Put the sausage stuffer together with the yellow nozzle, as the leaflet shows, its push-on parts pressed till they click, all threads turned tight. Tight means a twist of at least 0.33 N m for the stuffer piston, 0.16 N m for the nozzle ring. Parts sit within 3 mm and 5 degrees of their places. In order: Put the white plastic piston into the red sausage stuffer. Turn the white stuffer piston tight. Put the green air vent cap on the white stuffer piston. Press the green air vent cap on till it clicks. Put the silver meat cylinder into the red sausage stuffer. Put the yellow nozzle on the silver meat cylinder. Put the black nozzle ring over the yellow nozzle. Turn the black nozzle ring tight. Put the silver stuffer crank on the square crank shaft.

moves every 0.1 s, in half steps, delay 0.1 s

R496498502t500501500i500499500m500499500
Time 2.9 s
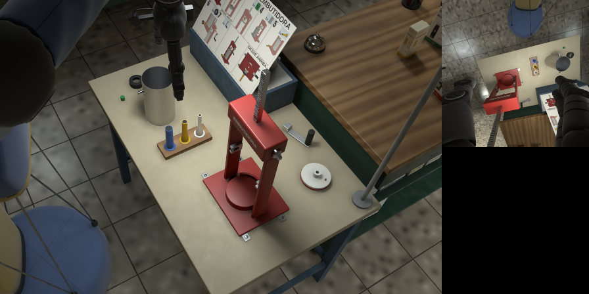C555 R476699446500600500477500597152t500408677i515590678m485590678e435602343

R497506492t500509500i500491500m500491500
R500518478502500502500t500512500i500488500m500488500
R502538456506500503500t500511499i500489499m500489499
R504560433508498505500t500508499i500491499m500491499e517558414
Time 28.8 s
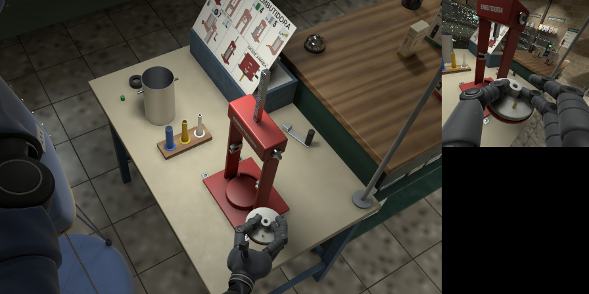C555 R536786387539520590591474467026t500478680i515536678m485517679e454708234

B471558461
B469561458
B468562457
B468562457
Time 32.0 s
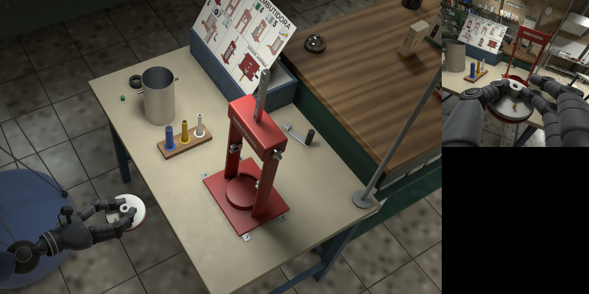C555 R447780395579519558562475425026t500478680i515537678m485517679e295712292

R598484564500514500500
R598490568498514500500
R597498572498516500500e627534527
R593504574500516500500e628536535
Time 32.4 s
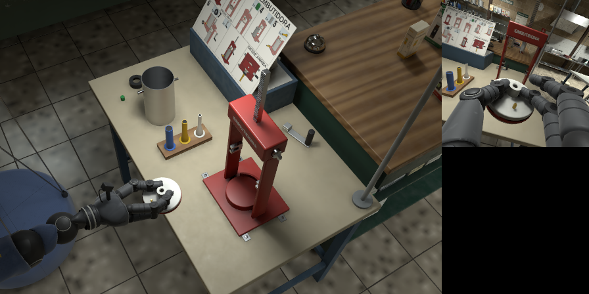C555 R470778407584520550554475420026t500478680i515537678m485517679e320720294

R593506576500518498500e630534543
R593508574500518498500
R590502568500518500500
R584500561500518500500
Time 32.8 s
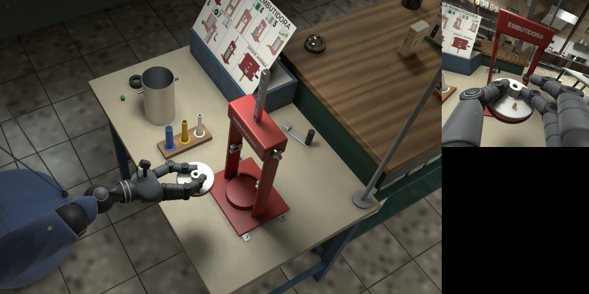C555 R492780423589519540544475414026t500478680i515537678m485517679e350727302

R564492545500516498500
R540490527500512500500e549510530
R517490511500506500500e523498514
hold
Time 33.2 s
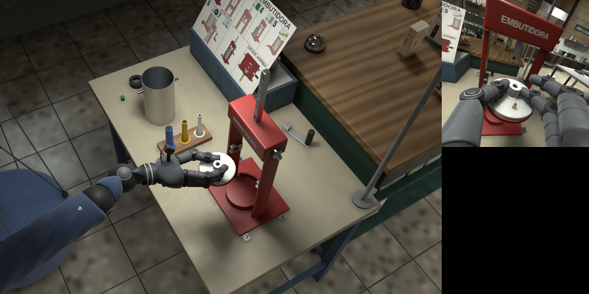C555 R506780430593519531536475410026t500478680i515537678m485517679e367732311

hold
hold
hold
hold
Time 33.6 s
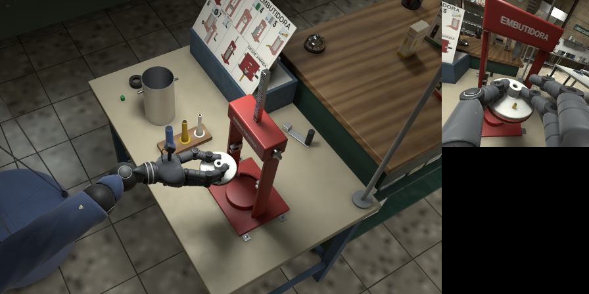C555 R506780430593519531535475410026t500478680i515537678m485517679e368732312

R528494520498500498500
R559492537
R572492546498498498500e562506545
R570490542496498498500e558500543
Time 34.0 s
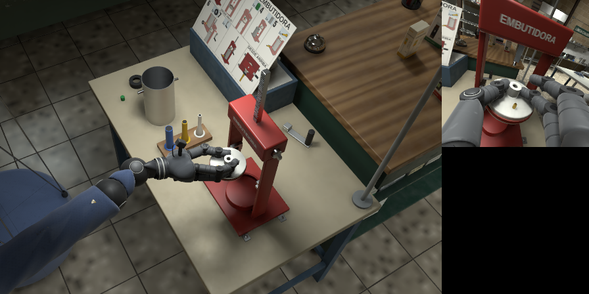C555 R515779435593519531535474410026t500478680i515537678m485517679e374733316

R566488540496500496500e554504543
R560488539e550504542
R536492525e530500525
R511494509
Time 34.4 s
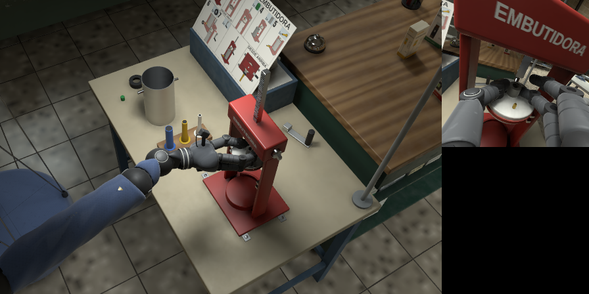C555 R530778443593518532536471411026t500478680i515537678m485517679e387734325

hold
hold
hold
hold
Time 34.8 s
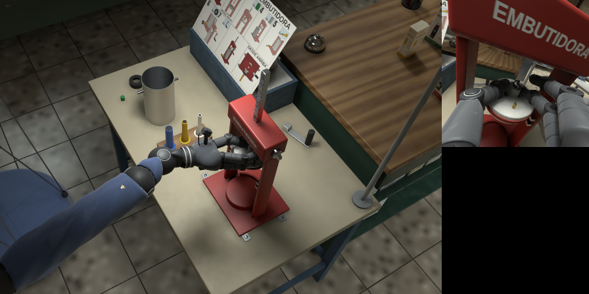C555 R530778443593518531535471411026t500478680i515537678m485517679e388734326

R496492502498498500500
R496486502
R496482500
R496484502
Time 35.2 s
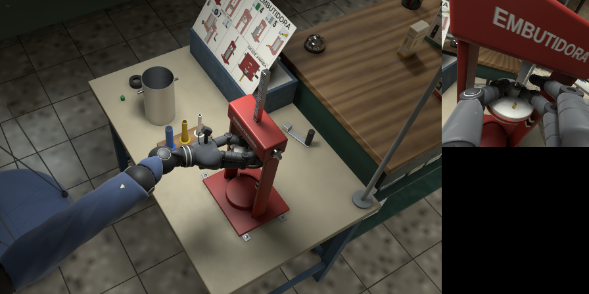C555 R530776443593518532536470412026t500478680i515537678m485517679e388733326

hold
R498494502
hold
hold
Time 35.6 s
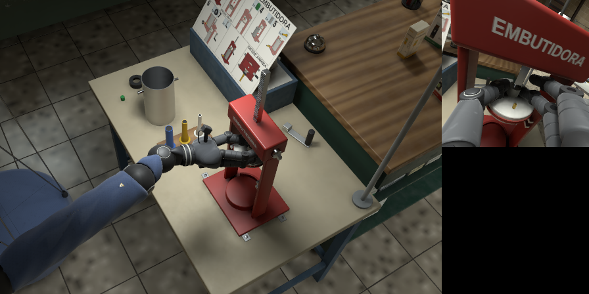C555 R530775443593518532536470412026t500478680i515537678m485517679e388732325

R498490502
R500482502500496498500
R500484500500484498500
R502488500500474500500
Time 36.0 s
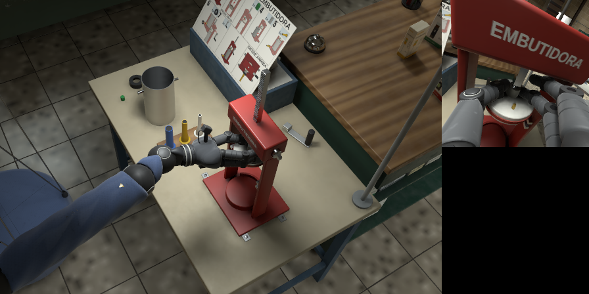C555 R530774443592518535539470413026t500478680i515537678m485517679e387732325

R502488500500468500500e487480485
R500488500500468498500e491480489
R498488502500478498500e495490494
R498488504e498498498
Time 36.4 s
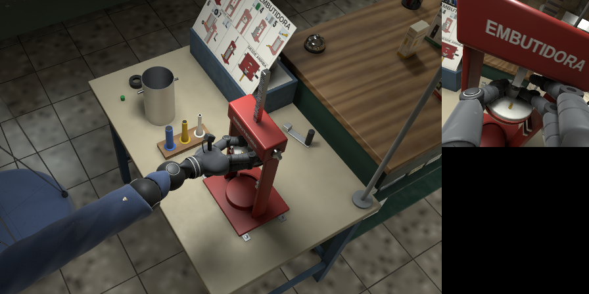C555 R530774442583518553556470423027t500477680i515536678m485516678e384728322

R498488504500498500500m500501500e500500500
Rm500502500
R498490504i500501501
R498498502m500499499
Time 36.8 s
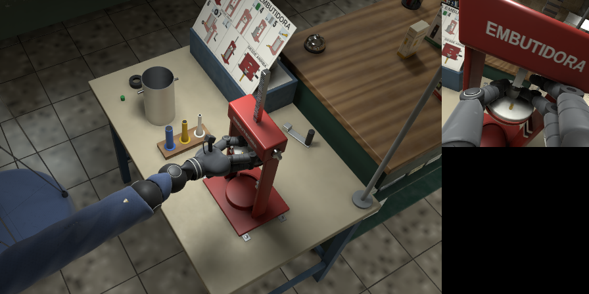C555 R530774443582518555558471424027t500478680i515537678m485519679e384728322

R498504502i500499501m500496499
R500506500i500498500m500493498
R500504500
Ri500500499m500494499
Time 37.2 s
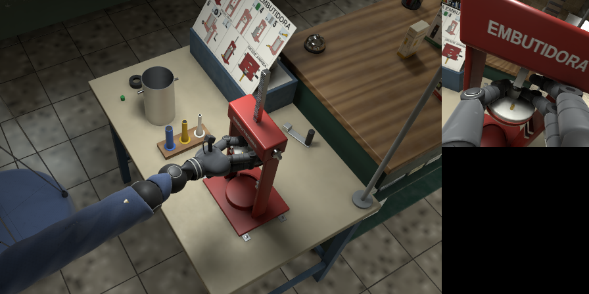C555 R530774443582517555558470424026t500480679i515537679m485519678e384729322

Rm500492499
Ri500501499m500490499
R498504498i500501499m500488497
R498506498m500486496
Rm500485494
R498506500
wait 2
R498502500t500506498i500500501m500499499
R498498500t500502500
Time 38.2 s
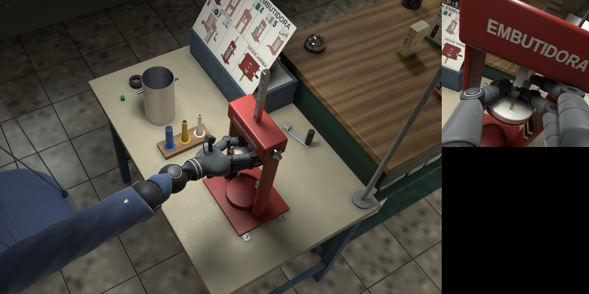C555 R530774443582517555558470424025t500479679i515537677m485517679e384729322

Rt500499500i500501500m500501500
R494498497t500498500i500502499m500501500
R477498484t500497499i500504499m500503500
R455496472t500496499i500506500m500504500
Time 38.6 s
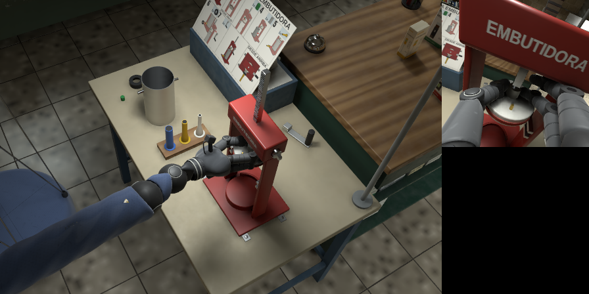C555 R530774443582517555558470424029t500477680i515537677m485519679e384729322

R447496465t500485497i500513501m500515499e455494466
R447500469500500500500t500479498i500520501m500521499e457496470
R450514484508500495500t500476498i500525501m500526499e466514479
R452532504515500491500t500477499i500527500m500526499
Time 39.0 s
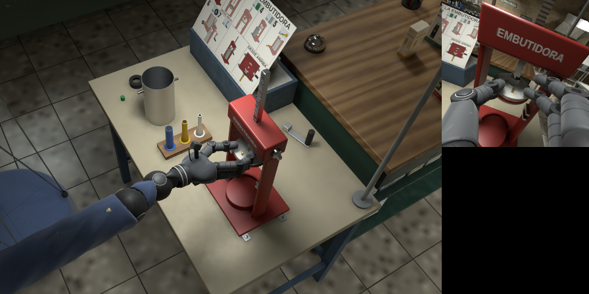C555 R520774436582518555557470424055t500463678i515550678m485532679e374728315

R456550526525502486500t500476499i500522500m500527499
R458560542531502483500t500474499i500524499m500527499
R462562548530504481500t500479500m500523500e520602542
R470560549530504481500e527604554
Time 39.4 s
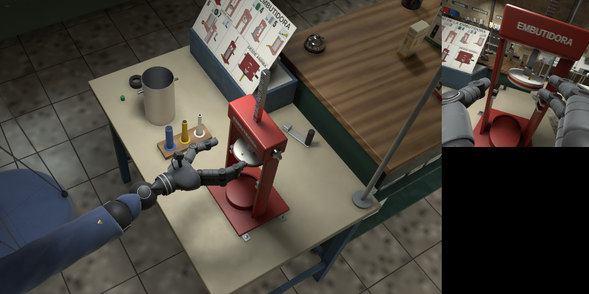C555 R511783440583501556554478419117t500434677i515581679m485564678e373741316

R482550546527504484500t500493500e527596556
R496538543521502488500e527580554
R513522537513502493500t500499500i500498501e526554546
R527508532506502495500i500495500e528532540
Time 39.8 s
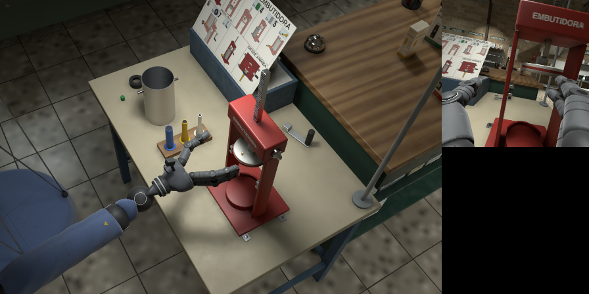C555 R507794450583482552551488415143t500420677i515591678m485578678e378759327

R524500522i500494500
Ri500493500
Ri500494500
Ri500495500
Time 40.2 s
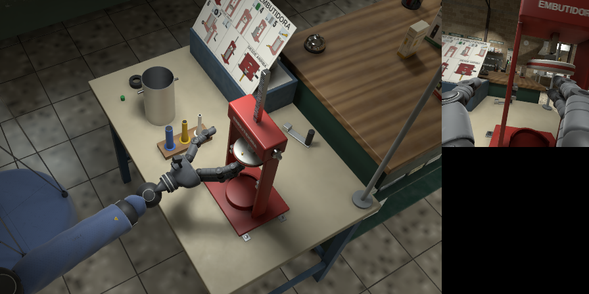C555 R512795454583479551550489414139t500420677i515584678m485579678e383763332

hold
R498488504
R499476506500502500500
R525478490
